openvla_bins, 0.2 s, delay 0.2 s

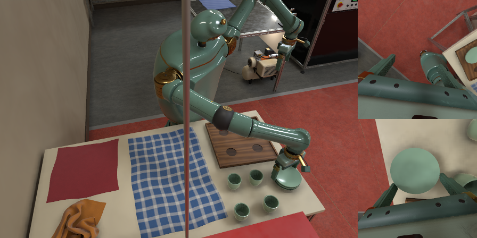R 455 226 1090, 3 72 69, -88 34 -32, 110. L 563 -303 1372, 3 72 69, -64 54 -55, 110. Base. Camera 1774, -2 -72 -69

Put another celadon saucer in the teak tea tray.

128 128 128 128 128 128 255 128 128 128 128 128 128 255 128 128 128
